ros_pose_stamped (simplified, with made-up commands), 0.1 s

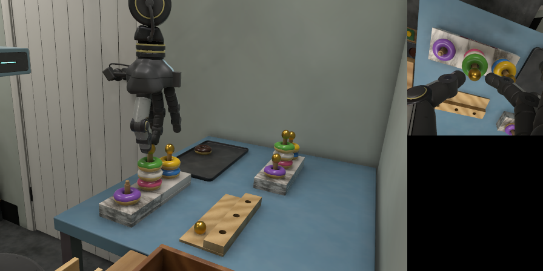R 700 0 147, 0 1 -100, -9 100 1, 32, tips 0 -28 175, 30 107 170, 0 27 178, -30 107 170. Camera 1001 -638 367, -26 92 -28, 96 28 5
pose: {position: {x: 0.7004, y: 0.0003, z: 0.1470}, orientation: {x: 0.043, y: -0.999, z: -0.007, w: 0.002}}
gripper: {position: 0.0318}
thumb: {thumb_x: 0.0000, thumb_y: -0.0280, thumb_z: 0.1749}
index: {index_x: 0.0303, index_y: 0.1069, index_z: 0.1699}
middle: {middle_x: 0.0000, middle_y: 0.0271, middle_z: 0.1776}
ring: {ring_x: -0.0303, ring_y: 0.1069, ring_z: 0.1699}

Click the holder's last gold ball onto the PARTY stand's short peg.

pose: {position: {x: 0.7130, y: -0.0072, z: 0.1640}, orientation: {x: 0.043, y: -0.999, z: -0.007, w: 0.002}}
gripper: {position: 0.0342}
thumb: {thumb_x: 0.0000, thumb_y: -0.0296, thumb_z: 0.1756}
index: {index_x: 0.0303, index_y: 0.1209, index_z: 0.1605}
middle: {middle_x: 0.0000, middle_y: 0.0282, middle_z: 0.1775}
ring: {ring_x: -0.0303, ring_y: 0.1210, ring_z: 0.1601}
